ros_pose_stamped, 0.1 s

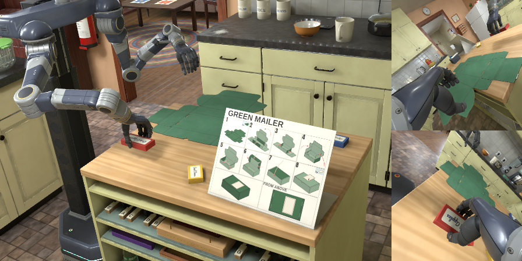R 533 -256 77, 1 0 -100, 2 100 0, 50, tips 16 14 124, 21 78 125, 4 78 125, -13 77 121, -28 75 109. L 419 291 131, 34 -25 -91, -74 52 -42, 52, tips 15 -13 124, 21 -80 126, 4 -80 125, -12 -81 122, -27 -83 110. Base. Camera 1568 -1402 885, -49 74 -46, 85 51 -9
right_pose: {position: {x: 0.5326, y: -0.2558, z: 0.0770}, orientation: {x: 0.008, y: 1.000, z: -0.001, w: 0.004}}
right_gripper: {position: 0.0496}
right_thumb: {thumb_x: 0.0156, thumb_y: 0.0135, thumb_z: 0.1245}
right_index: {index_x: 0.0211, index_y: 0.0783, index_z: 0.1253}
right_middle: {middle_x: 0.0040, middle_y: 0.0779, middle_z: 0.1252}
right_ring: {ring_x: -0.0126, ring_y: 0.0774, ring_z: 0.1214}
right_little: {little_x: -0.0277, little_y: 0.0752, little_z: 0.1093}
left_pose: {position: {x: 0.4185, y: 0.2910, z: 0.1313}, orientation: {x: -0.450, y: 0.866, z: -0.195, w: 0.097}}
left_gripper: {position: 0.0521}
left_thumb: {thumb_x: 0.0152, thumb_y: -0.0132, thumb_z: 0.1243}
left_index: {index_x: 0.0209, index_y: -0.0802, index_z: 0.1255}
left_middle: {middle_x: 0.0041, middle_y: -0.0804, middle_z: 0.1252}
left_ring: {ring_x: -0.0124, ring_y: -0.0811, ring_z: 0.1217}
left_little: {little_x: -0.0275, little_y: -0.0833, little_z: 0.1095}
base: {forward: 0.0000, left: 0.0000, turn_left: 0.000}

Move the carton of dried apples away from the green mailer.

right_pose: {position: {x: 0.4995, y: -0.2993, z: 0.0764}, orientation: {x: 0.006, y: 1.000, z: -0.001, w: 0.000}}
right_gripper: {position: 0.0348}
right_thumb: {thumb_x: 0.0151, thumb_y: 0.0313, thumb_z: 0.1222}
right_index: {index_x: 0.0210, index_y: 0.0691, index_z: 0.1242}
right_middle: {middle_x: 0.0041, middle_y: 0.0718, middle_z: 0.1240}
right_ring: {ring_x: -0.0125, ring_y: 0.0751, ring_z: 0.1209}
right_little: {little_x: -0.0276, little_y: 0.0747, little_z: 0.1093}
left_pose: {position: {x: 0.4186, y: 0.2907, z: 0.1312}, orientation: {x: -0.450, y: 0.866, z: -0.195, w: 0.097}}
left_gripper: {position: 0.0524}
left_thumb: {thumb_x: 0.0153, thumb_y: -0.0128, thumb_z: 0.1243}
left_index: {index_x: 0.0209, index_y: -0.0803, index_z: 0.1257}
left_middle: {middle_x: 0.0041, middle_y: -0.0810, middle_z: 0.1254}
left_ring: {ring_x: -0.0124, ring_y: -0.0807, ring_z: 0.1216}
left_little: {little_x: -0.0274, little_y: -0.0831, little_z: 0.1095}
base: {forward: 0.0000, left: -0.0002, turn_left: 0.000}
